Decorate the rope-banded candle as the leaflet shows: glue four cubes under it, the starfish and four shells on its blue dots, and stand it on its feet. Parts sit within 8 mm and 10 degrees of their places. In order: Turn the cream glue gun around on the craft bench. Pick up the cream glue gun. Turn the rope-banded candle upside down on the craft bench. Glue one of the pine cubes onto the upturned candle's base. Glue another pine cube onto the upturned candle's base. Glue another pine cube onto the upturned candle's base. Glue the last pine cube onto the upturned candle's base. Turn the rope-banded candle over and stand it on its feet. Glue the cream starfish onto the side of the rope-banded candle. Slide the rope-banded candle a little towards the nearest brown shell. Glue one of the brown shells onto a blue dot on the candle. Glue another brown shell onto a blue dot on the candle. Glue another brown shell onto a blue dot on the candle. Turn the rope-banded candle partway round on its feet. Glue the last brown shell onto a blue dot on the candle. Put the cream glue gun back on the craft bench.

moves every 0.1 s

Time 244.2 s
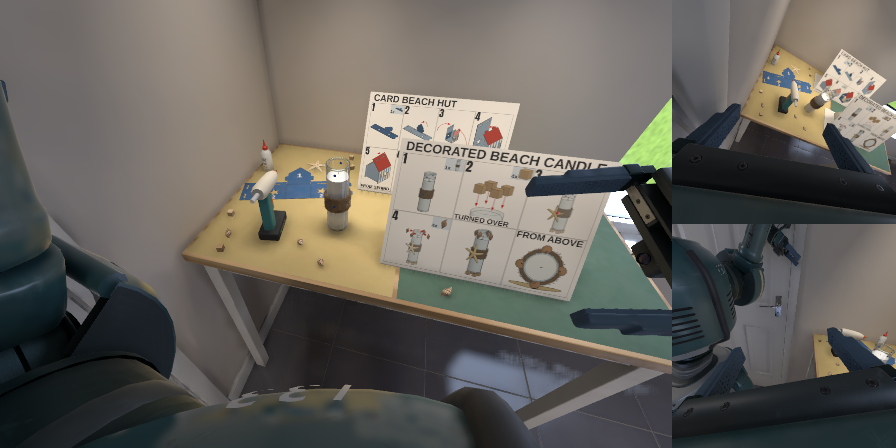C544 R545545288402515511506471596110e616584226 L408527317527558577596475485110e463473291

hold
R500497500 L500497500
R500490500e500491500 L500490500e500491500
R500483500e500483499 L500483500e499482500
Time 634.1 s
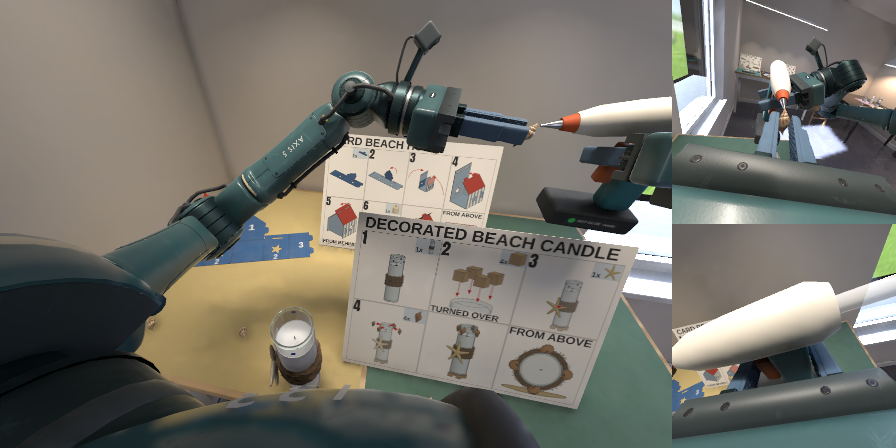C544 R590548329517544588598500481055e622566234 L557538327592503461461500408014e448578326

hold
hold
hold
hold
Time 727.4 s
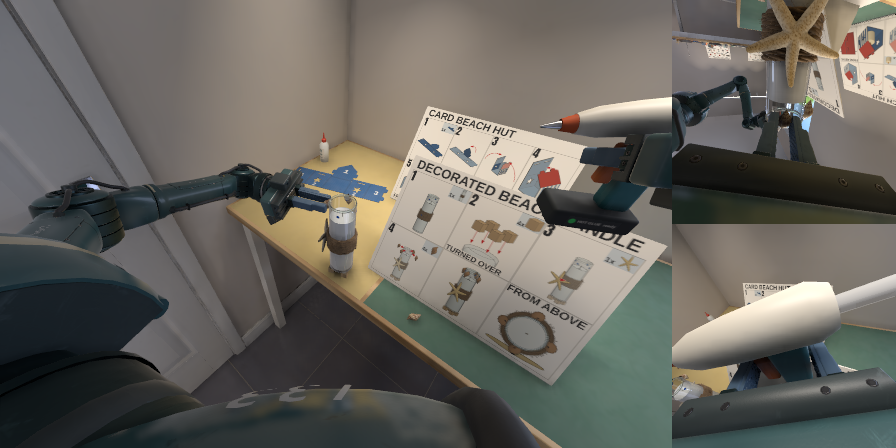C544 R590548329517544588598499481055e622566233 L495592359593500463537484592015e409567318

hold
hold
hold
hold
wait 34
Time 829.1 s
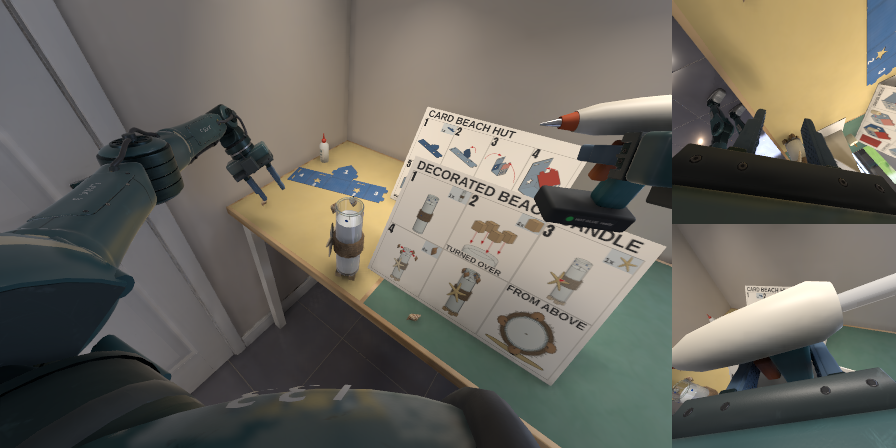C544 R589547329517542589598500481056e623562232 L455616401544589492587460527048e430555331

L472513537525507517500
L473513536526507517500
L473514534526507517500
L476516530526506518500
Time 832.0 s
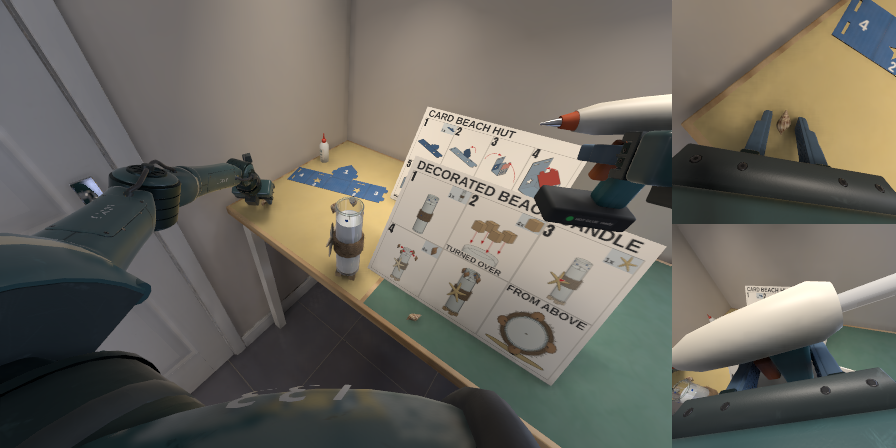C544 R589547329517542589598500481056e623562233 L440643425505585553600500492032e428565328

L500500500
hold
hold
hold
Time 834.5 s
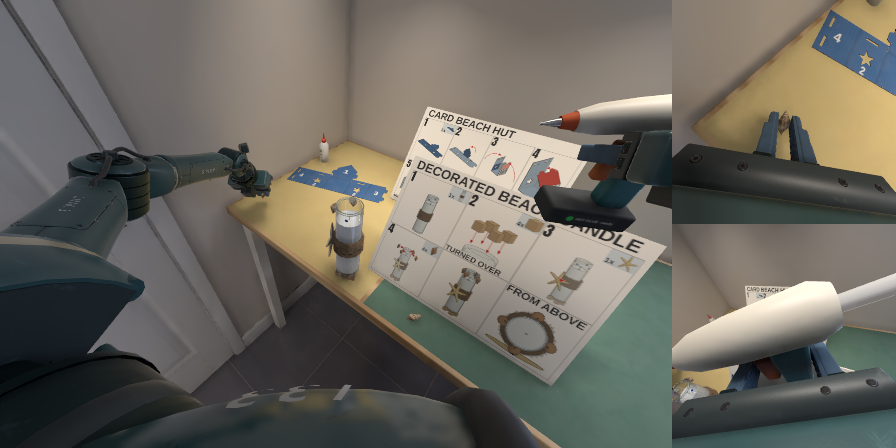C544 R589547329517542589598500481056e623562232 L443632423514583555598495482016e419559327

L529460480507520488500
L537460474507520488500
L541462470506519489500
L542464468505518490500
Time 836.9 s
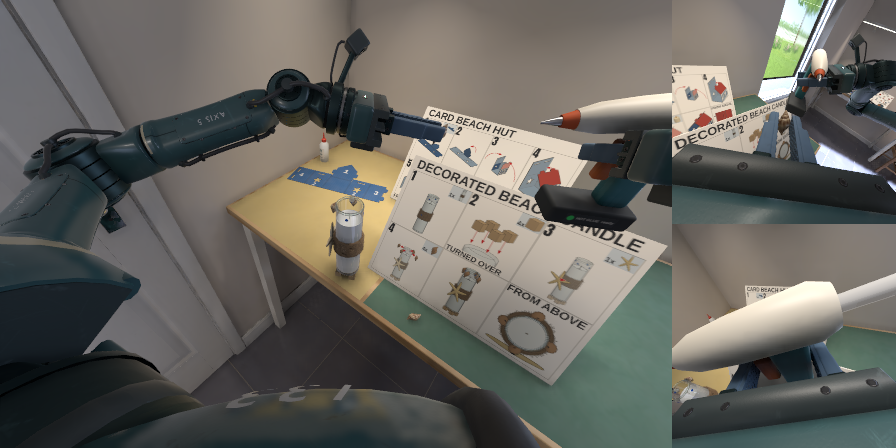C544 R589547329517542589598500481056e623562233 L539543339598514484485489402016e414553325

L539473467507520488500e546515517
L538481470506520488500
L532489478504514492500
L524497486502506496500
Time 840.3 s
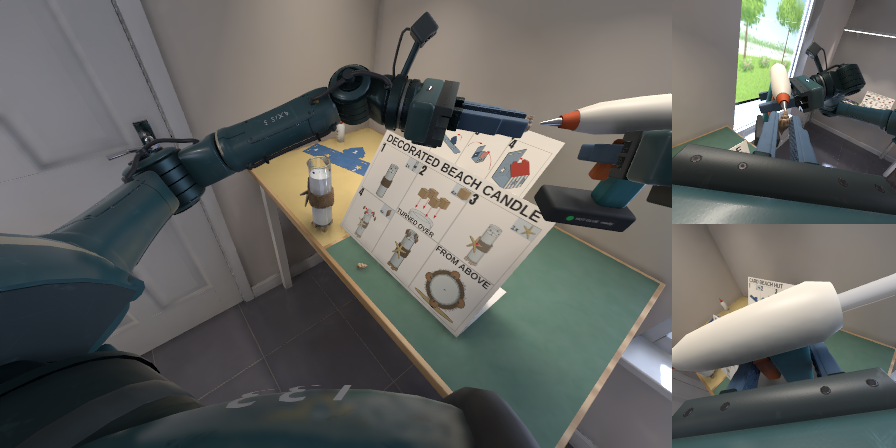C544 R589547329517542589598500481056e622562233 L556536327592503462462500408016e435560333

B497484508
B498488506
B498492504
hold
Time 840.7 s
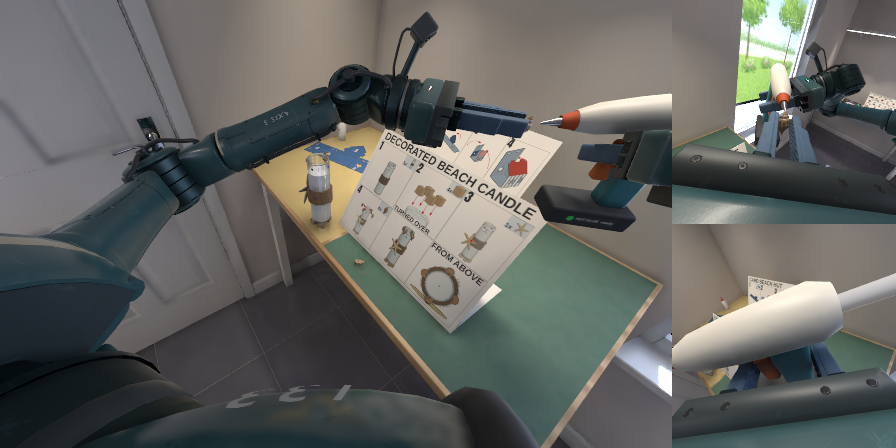C544 R589547329517542589598500481056e623562233 L556536327592503462461500408016e436560332

hold
hold
hold
hold
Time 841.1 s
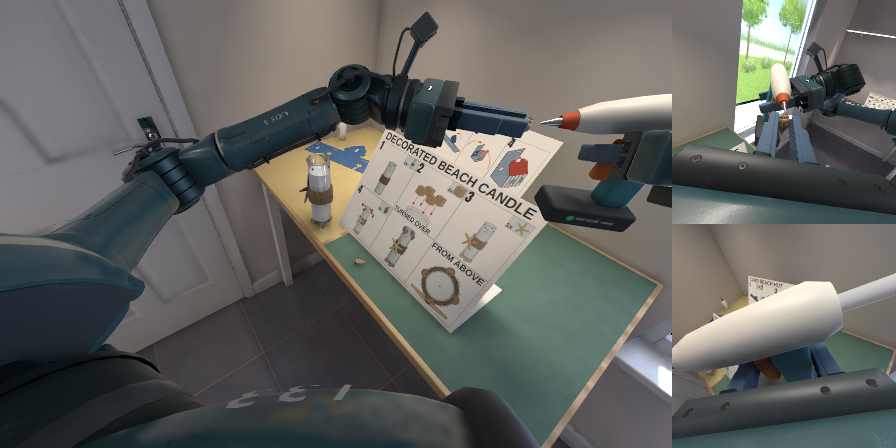C544 R589547329517542589598500481056e623562232 L556536327592503461461500408016e436560332

hold
hold
R500499500500500500505 L502493499
L505487498
R500499499500500500508 L504490498501500501500
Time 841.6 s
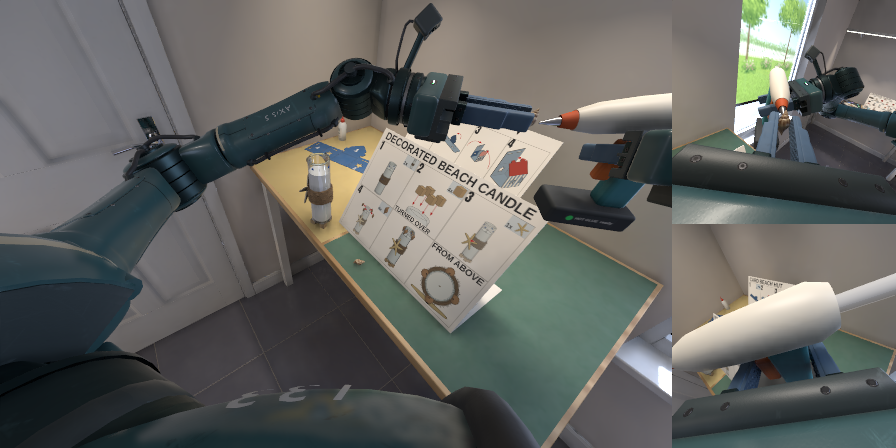C544 R589547329517542589598500481053e623562232 L557533327592503461461500408016e437558332

hold
L499499499500500500500
hold
R500499500500500500490
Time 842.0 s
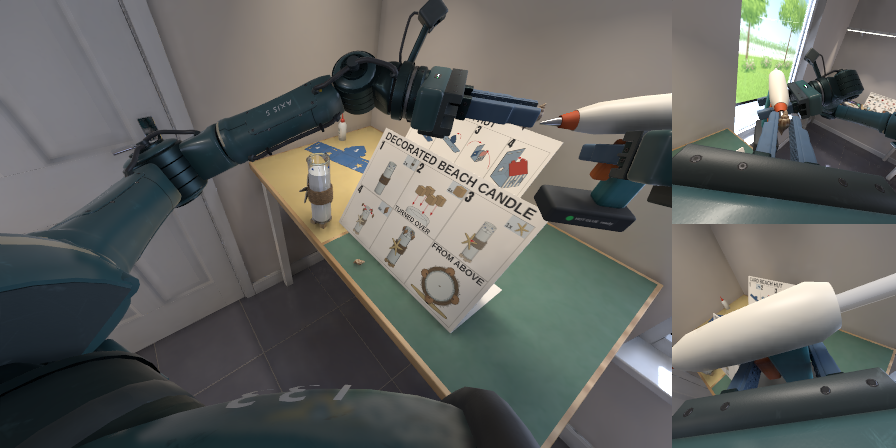C544 R589547329517543589598500481054e624562232 L557533327592503461461500408016e437557333

L500500500
hold
hold
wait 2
R499499499500500500508
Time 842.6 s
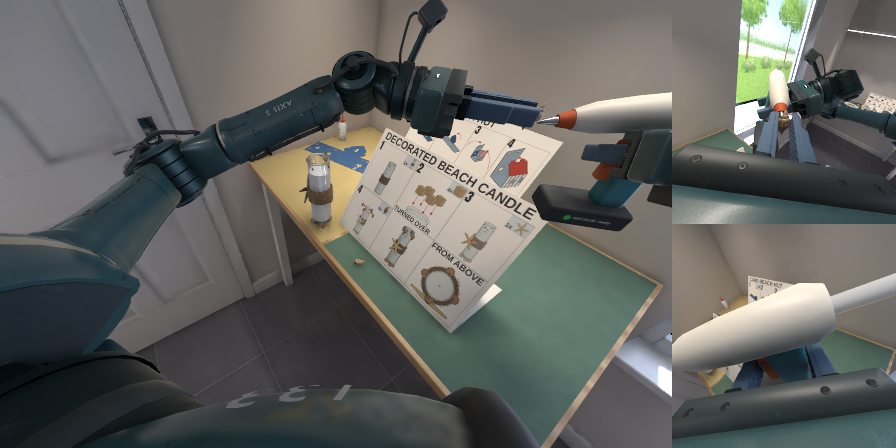C544 R589547329517543589598499481048e623562233 L557533327592503461461500408016e437557333

hold
R500500500500500500508
hold
R500500500500500500508
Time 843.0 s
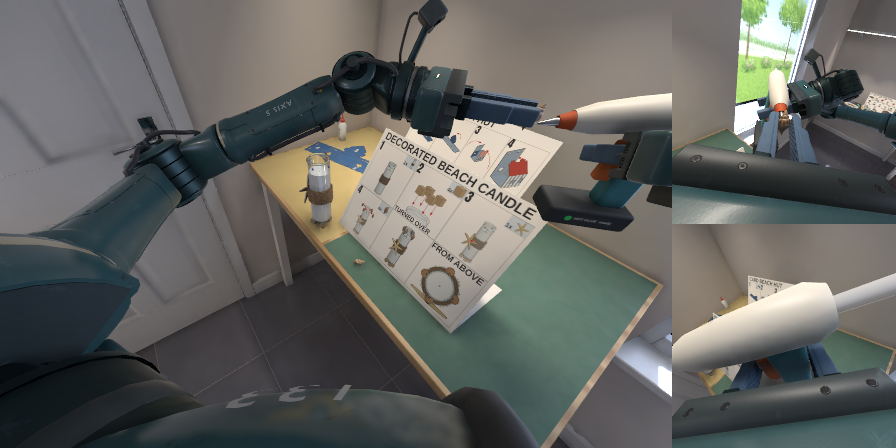C544 R589547329517543589598499481051e623562233 L557533327592503461461500408016e437557333

hold
R500499499500500500508
hold
R500499500500500501508
hold
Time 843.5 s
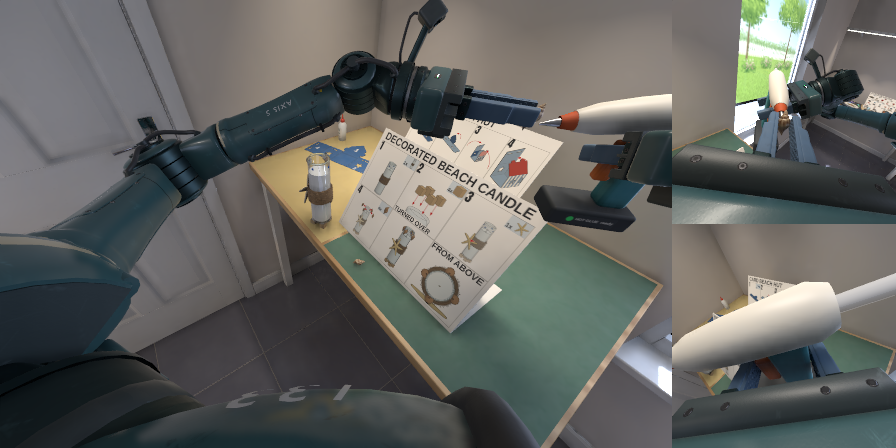C544 R589547329517543589598500481053e623562232 L557533327592503461461500408016e437557333

R499499500500500500508
L498500501
L491500504501500501500
L482501508502500504500
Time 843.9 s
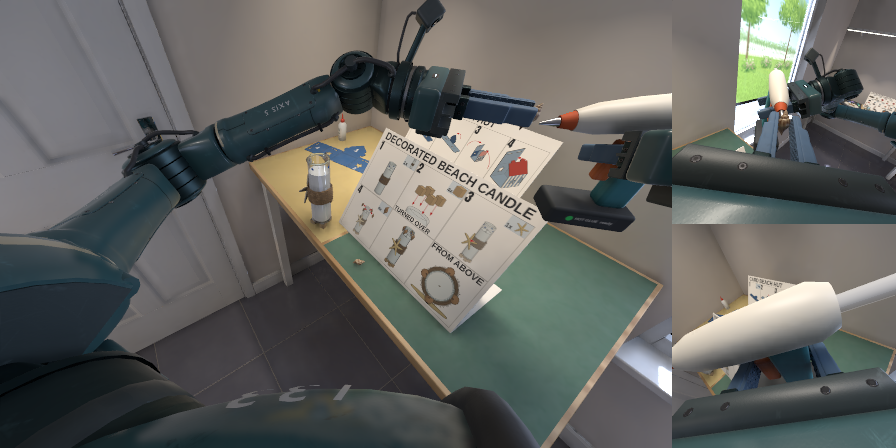C544 R589547329517543589598500481054e623562233 L556533327592504462461500408016e436557332

L477504510504499512500
L477509511507498520500
L477515513509498526500
L477521516510499528500
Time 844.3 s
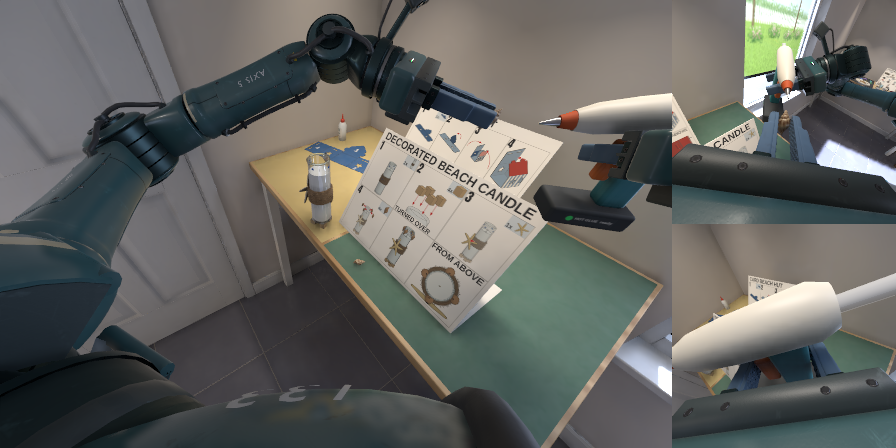C544 R589547329517543589598500481054e623562233 L546537332589531465463499407016e430546332

L477526517511500528500
L478529516511501527500
L478532516511501527500
L479534517511502528500
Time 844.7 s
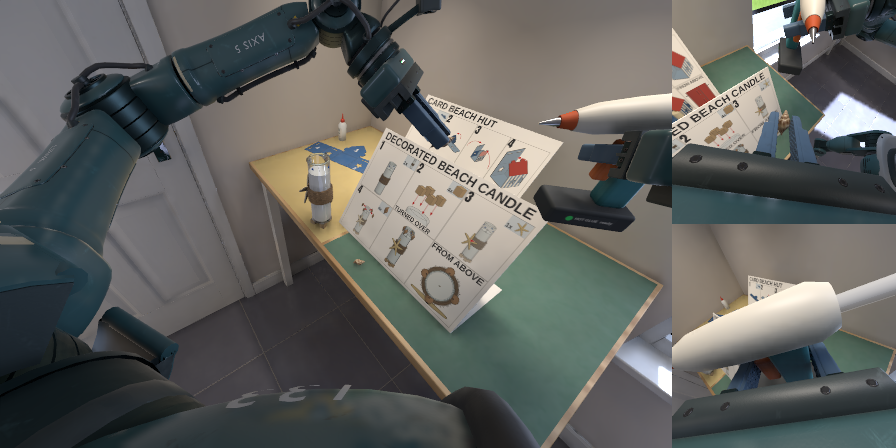C544 R589547329517543589598500481054e623562233 L537549339569567473463499407016e431536333

L479535517512503527500
L479536518512504527500e517484501
L479536518512505527500e520485501
L480535518513505527500
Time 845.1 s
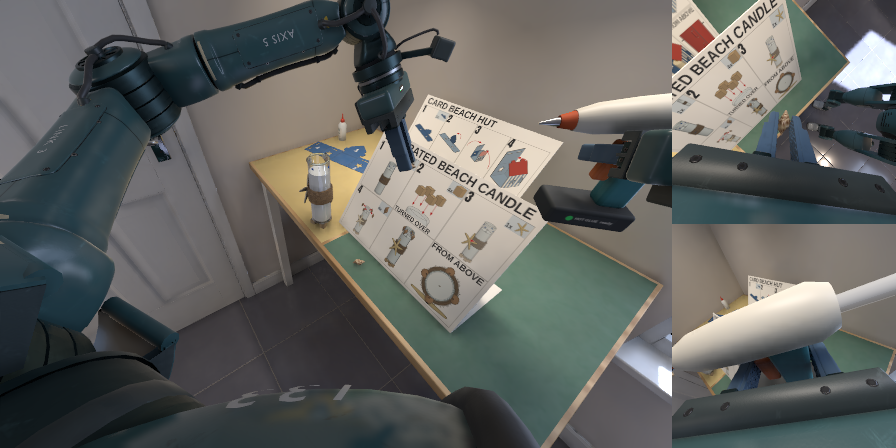C544 R589547329517543589598500481054e623562233 L528564347536592484459500409016e439529333

L479534518513505526500
L479533518513505526500
L479531519514505526500
L479529520514506525500
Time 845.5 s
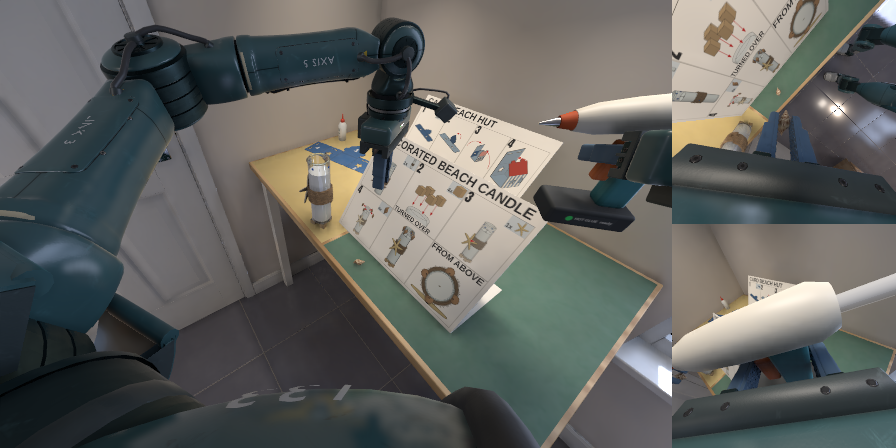C544 R589547329517543589598500481054e623562233 L519578355497600501452500412016e448527334

L478527520514506525500
L478525521514505525500
L479523521514505525500
L479521521514505525500
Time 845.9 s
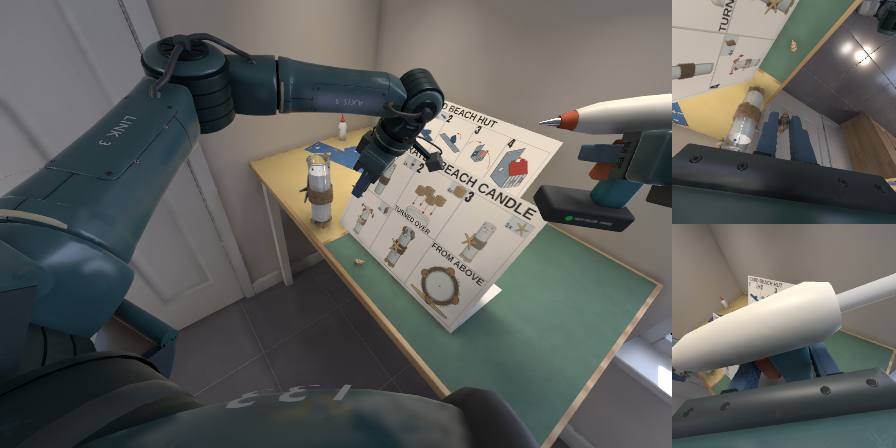C544 R589547329517543589598500481054e623562233 L510589364463590522445498416016e458528333

L478519522515505525500
L478518522515505526500
L479517522514504525500
L481515521513504524500
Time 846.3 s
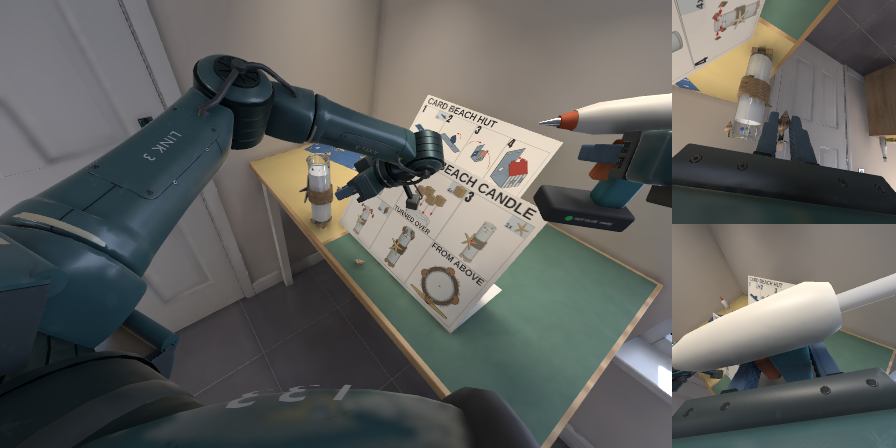C544 R589547329517543589598500481054e623562233 L501597374436564542441495419016e469533332

L485511517511503520500
L489507512508503514500
R500499499 L494503506504501507500
hold
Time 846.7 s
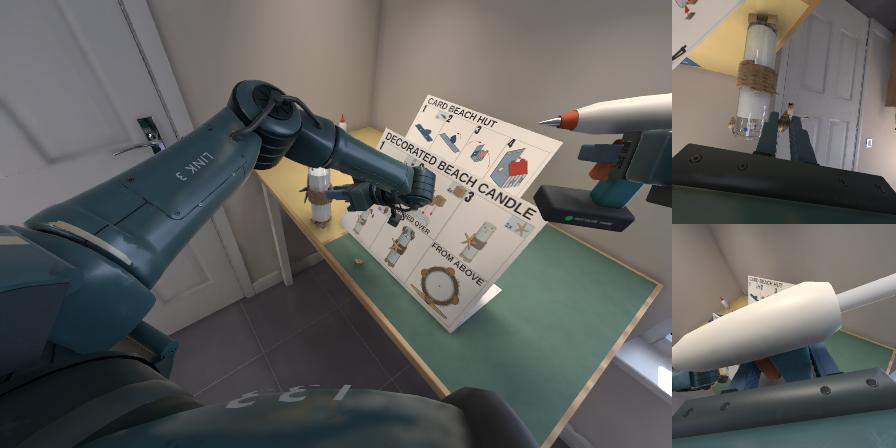C544 R589547329517543589598500481054e623562233 L496600379426543551440491421016e475539331

L500500500500500500500
hold
L501499501
L504492509500498500500
L508484518500495500500
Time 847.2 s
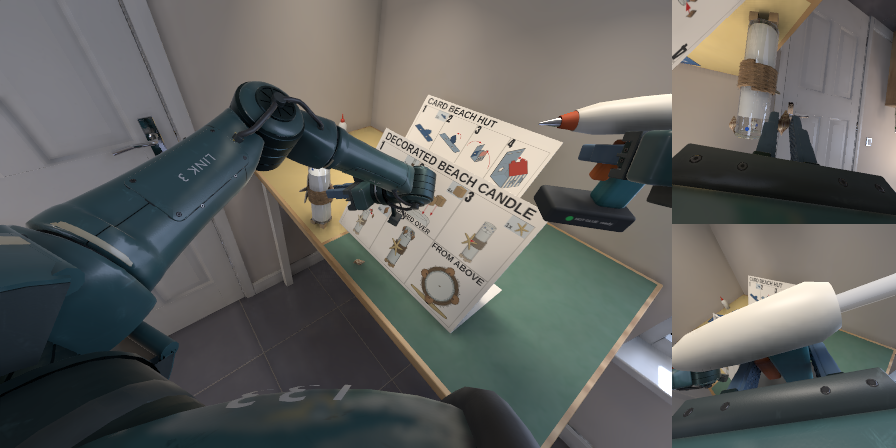C544 R589547329517543589598500481054e624562232 L497599381425543551441491420016e476539330

L510480524499494500500
L508479526500495500500
L505481525
L503484522
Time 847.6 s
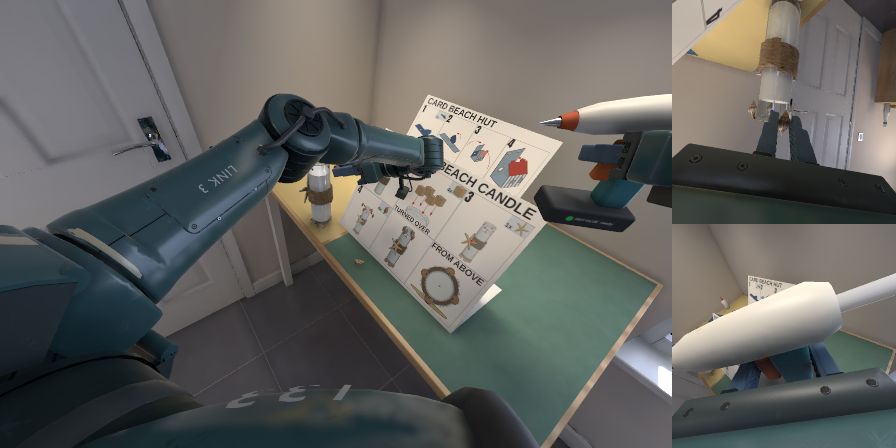C544 R589547329517543589598500481054e623562232 L500591391422543545447491416016e485541327

L502491513500500500500
L501497505
hold
hold
hold
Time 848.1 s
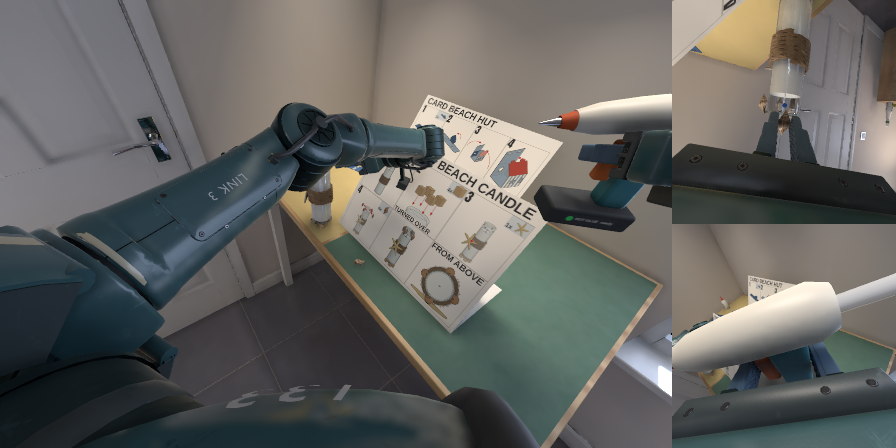C544 R589547329517543589598500481054e623562232 L501589395422543545447490416016e488543325

hold
L498508501500499500500
L496515502
L493516504501499500500
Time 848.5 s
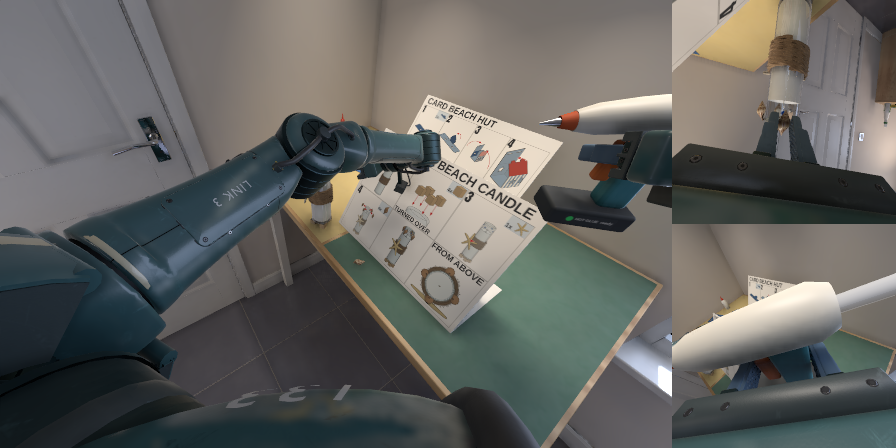C544 R589547329517543589598500481054e623562232 L500593395421543544448490415016e488546325

L491511505501499500500
L491506505
L493502504
L494500504
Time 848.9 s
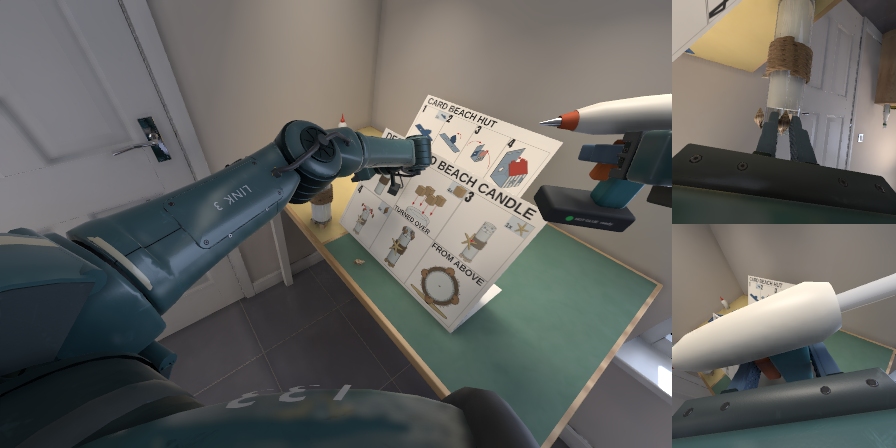C544 R589547329517543589598500481054e623562232 L496595397421543543449491415016e488548325

L494499503
L496499502
hold
hold
hold
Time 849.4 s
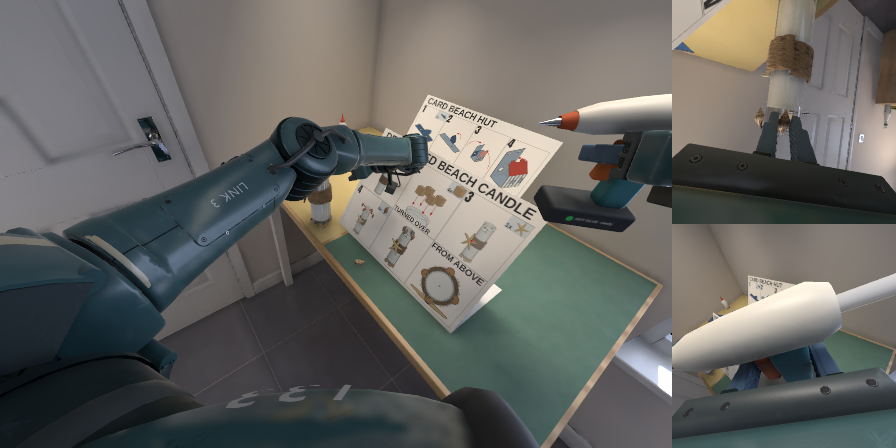C544 R589547329517543589598500481054e623562232 L495595398421543543449491415016e486547326

hold
hold
hold
hold
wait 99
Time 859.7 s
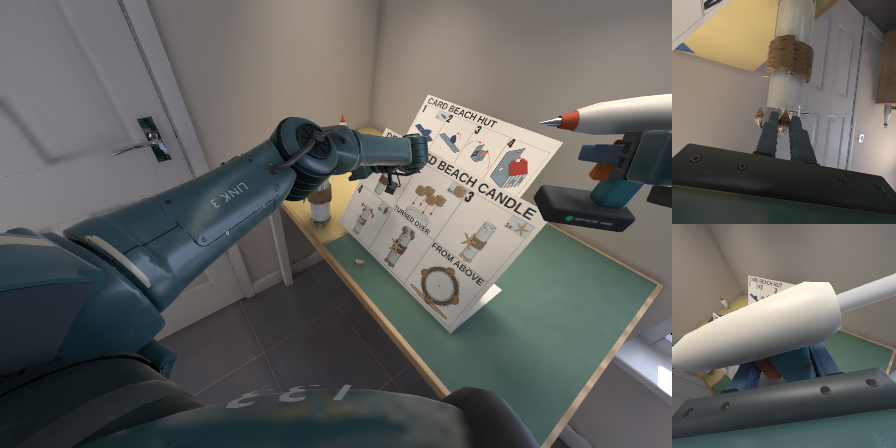C544 R589547329517543589598500481054e623562232 L495595398421543543449491415016e486547326

hold
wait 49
L501500499
L502500498
L503500498
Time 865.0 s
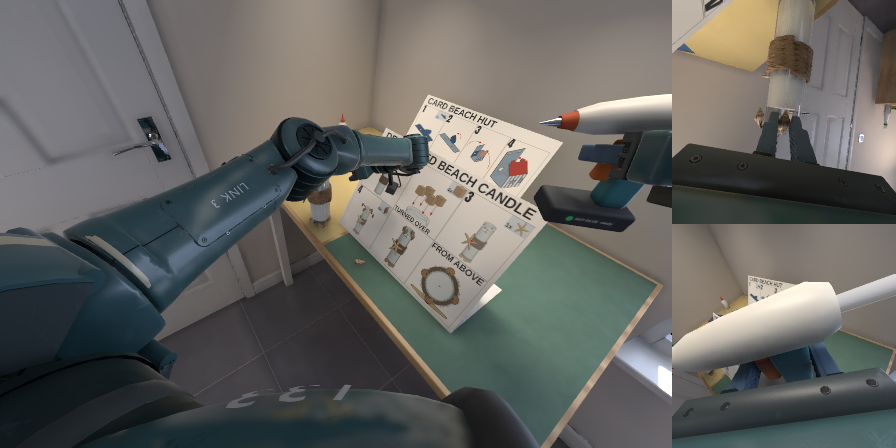C544 R589547329517543589598500481054e623562232 L496595398421543543449491415016e486547326

L503500498
L503500498
L503500498
hold
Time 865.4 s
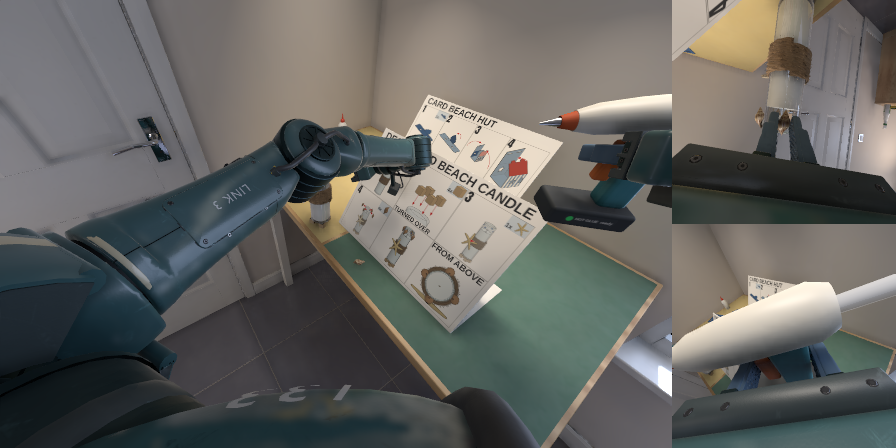C544 R589547329517543589598500481054e623562232 L497595397421543543449491415016e487548325

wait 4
L500499500
hold
hold
hold
L509500494499499498500
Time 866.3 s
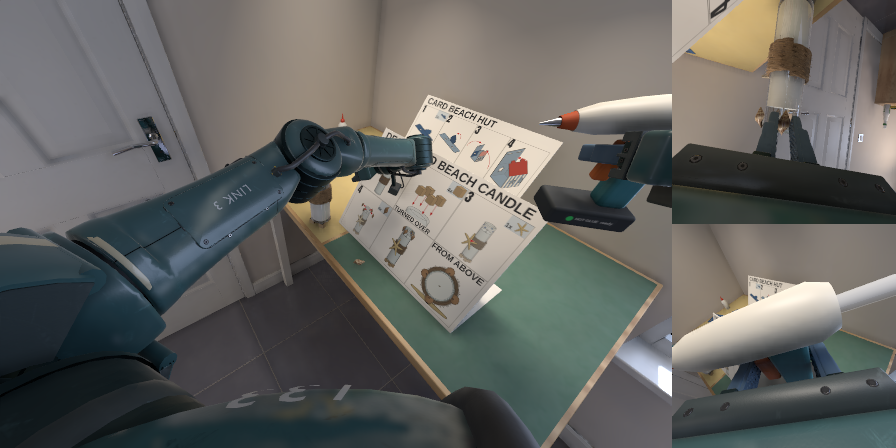C544 R589547329517543589598500481054e623562232 L497595397421543543449491415016e488548325

L518501488498499495500
L524501483494499487500
L525499481490499480500
L524495479487498475500
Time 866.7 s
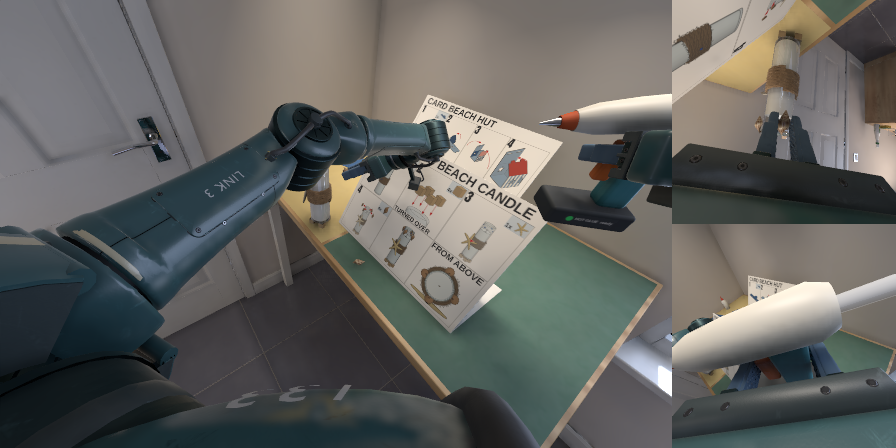C544 R589547329517543589598500481054e623562232 L507595390432563536448493415016e487543325

L523491477486498473500
L522486475486498472500
L520483473487498472500
L519480472487497472500
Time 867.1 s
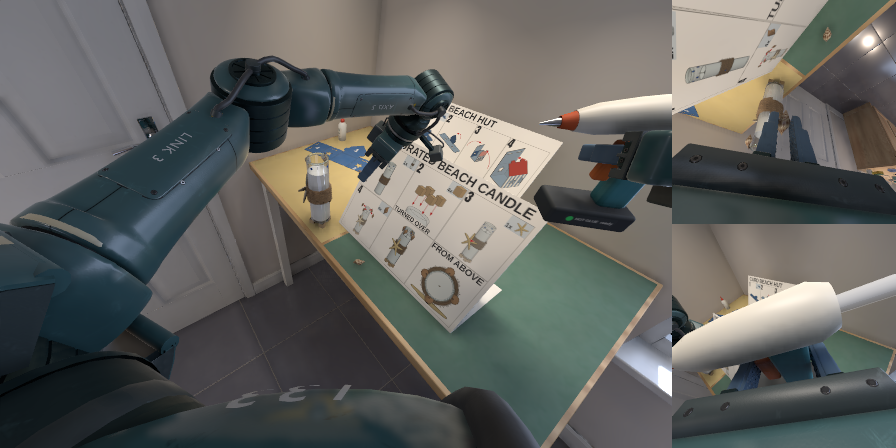C544 R589547329517543589598500481054e623562232 L516588379462590520449498414016e474532331

L518477472486498473500
L517474471486498473500
L517473471486498472500
L517471471486498472500
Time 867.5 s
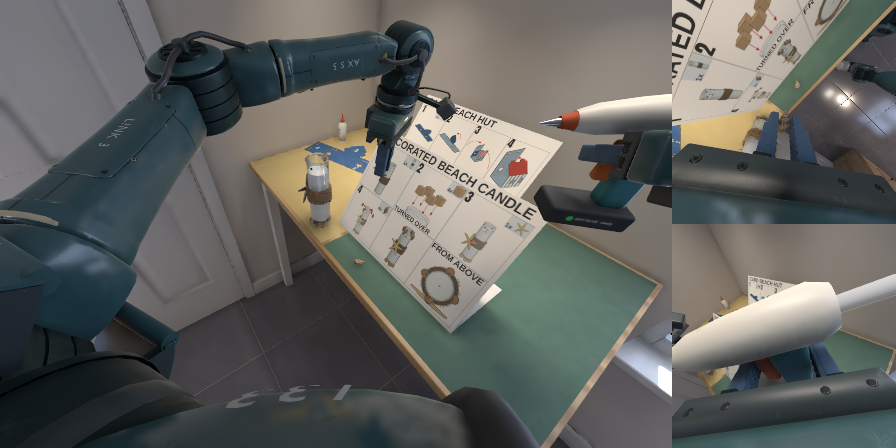C544 R589547329517543589598500481054e623562232 L524577367500600501451501413016e458529333

L516471471486498472500
L516470471486498473500
L516469471486498473500
L516468471486498473500
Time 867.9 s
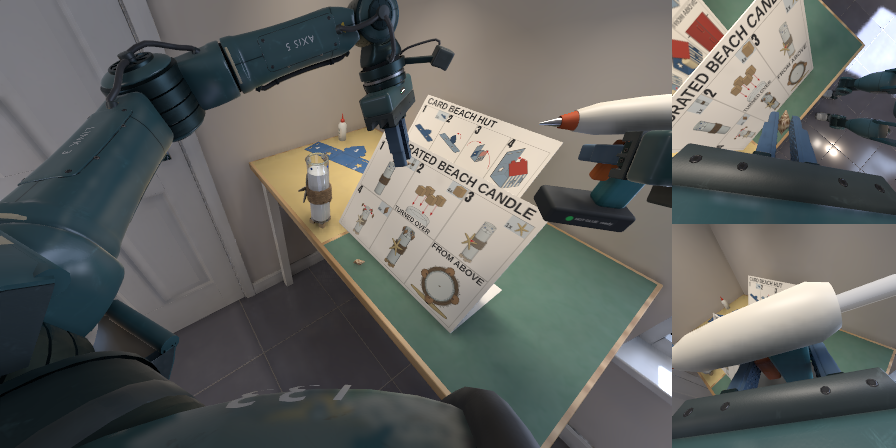C544 R589547329517543589598500481054e623562232 L531564354539590482454502411016e444531334

L516468471486498472500
L516469472486498472500
L517469473486498472500
L518470474486498473500
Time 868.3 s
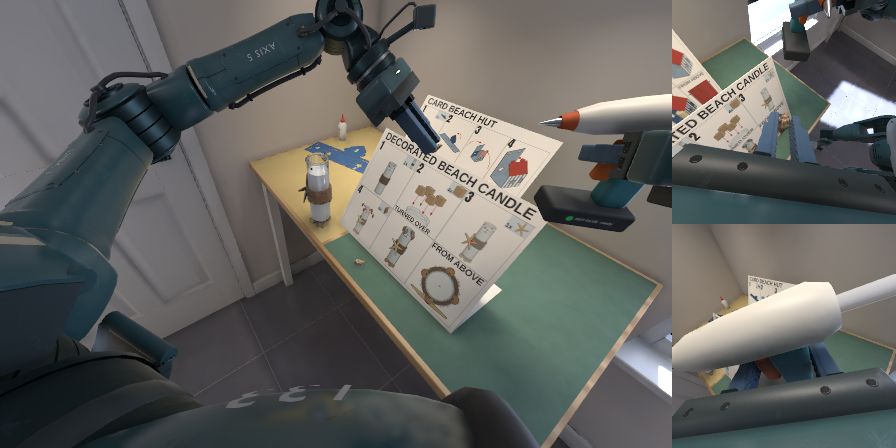C544 R589547329517543589598500481054e623562232 L538550342571563468457502410016e434539333

L519472475487498473500
L520474477487498472500
L521477478487498473500
L523482482487498474500
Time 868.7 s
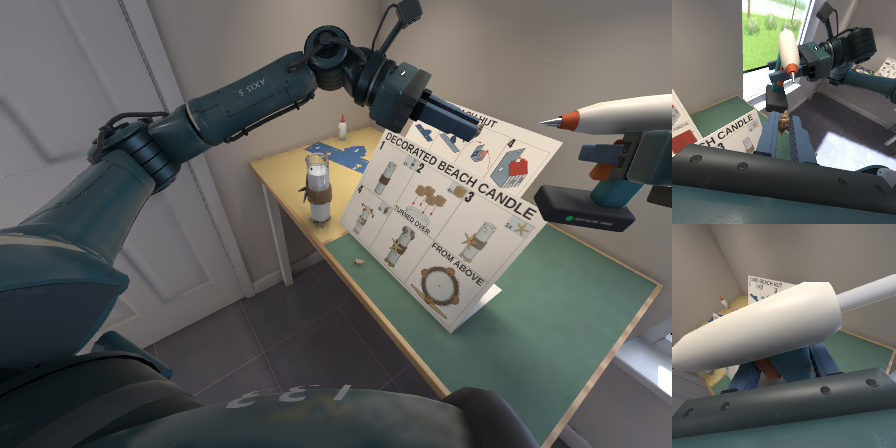C544 R589547329517543589598500481054e624562232 L546540333589524462460501408016e430551332

L525487484489499476500
L524494488493499484500
L521498490497499493500
L513499494
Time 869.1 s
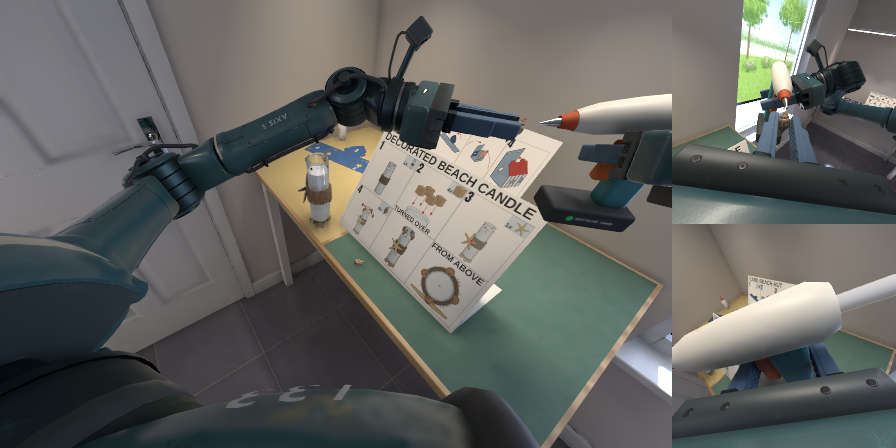C544 R589547329517543589598500481054e623562232 L555537328592503462462500408016e435562331

L505500498500500500500
hold
hold
L500496498
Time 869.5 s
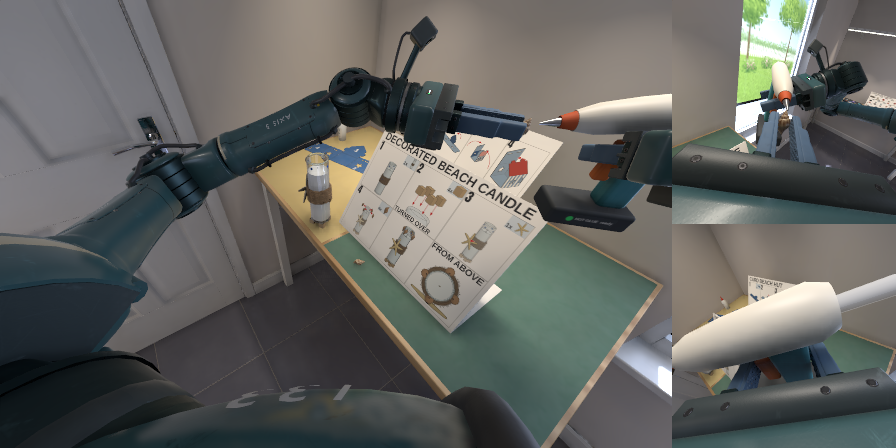C544 R589547329517543589598500481054e623562232 L556537328592503462462500408016e437562331

L500491497500501501500
L501489496
L501491496
L501495497
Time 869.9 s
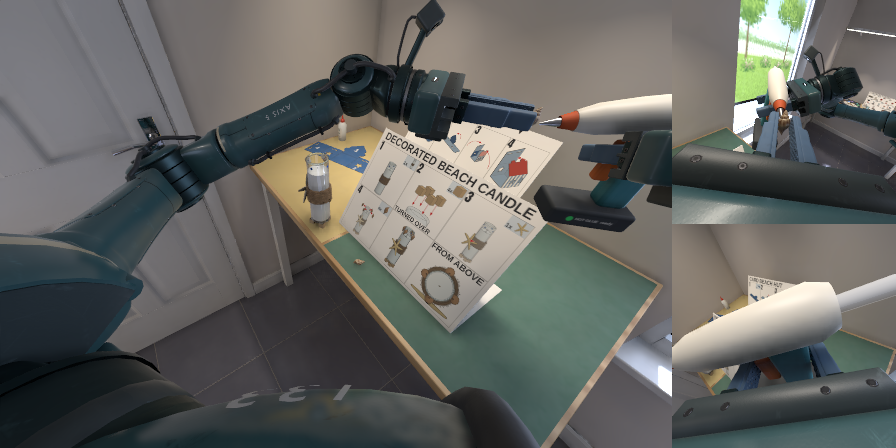C544 R589547329517543589598500481054e623562232 L556533326592504461461500408016e437559332

hold
hold
R500499500500500500490
hold
hold
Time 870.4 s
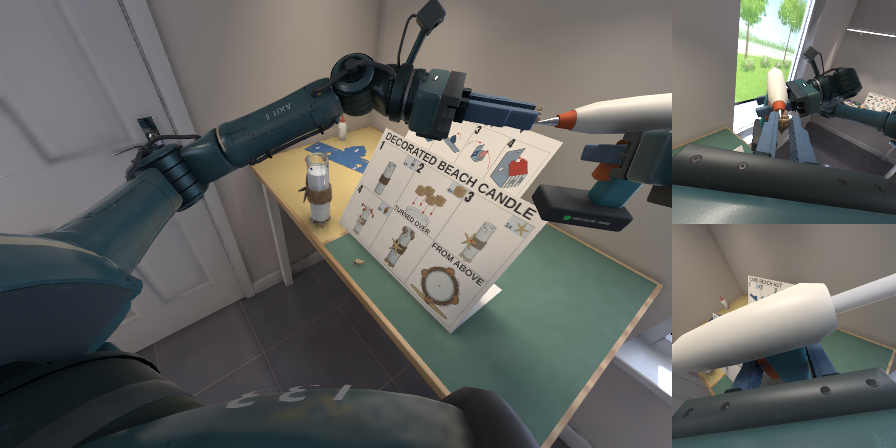C544 R589547329517543589598499481048e623562232 L556533326592504461461500408016e437559332

hold
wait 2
R499499499500500500508
hold
R500499500500500500508
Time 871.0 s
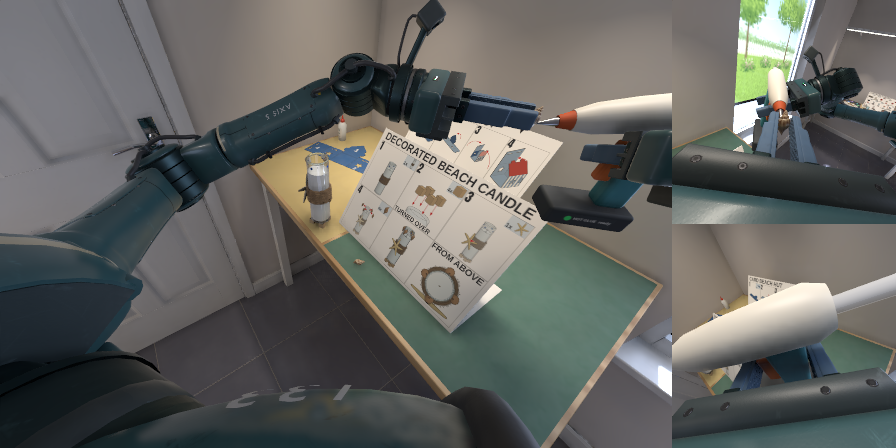C544 R589547329517543589598499481051e623562233 L556533326592504461461500408016e437559332

hold
R500499500501500500508
hold
R500500499500500500508
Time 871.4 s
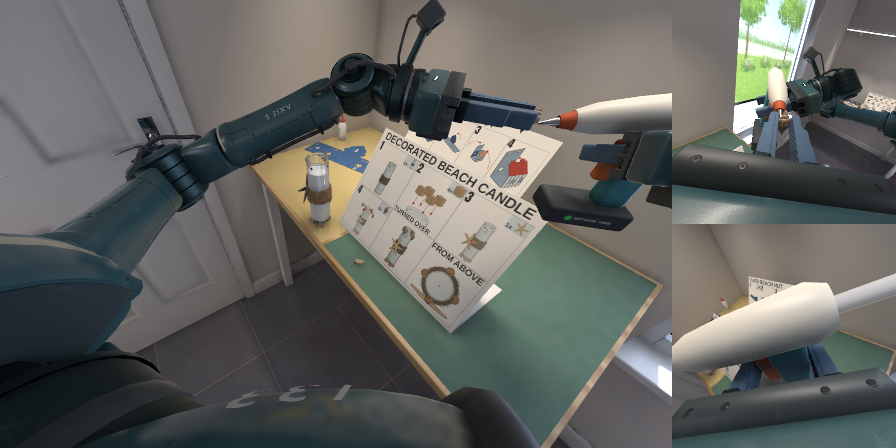C544 R589547329517542589598499481053e623562232 L556533326592504461461500408016e437559332

hold
R500499500500500501508
hold
R500499500500500500508
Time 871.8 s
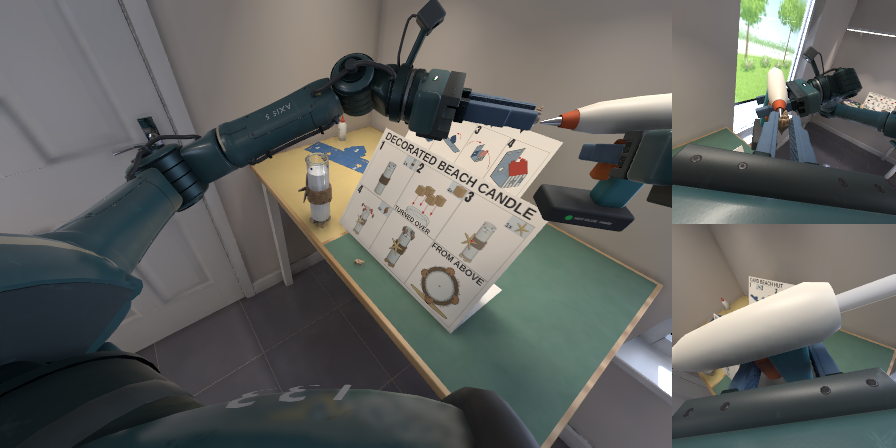C544 R589547329517542589598500481054e623562232 L556533326592504461461500408016e437559332

L498499501
R500499499500500500508 L491499504501500501500
R499499499 L482500509503500504500
L479505511509500512500e483475501
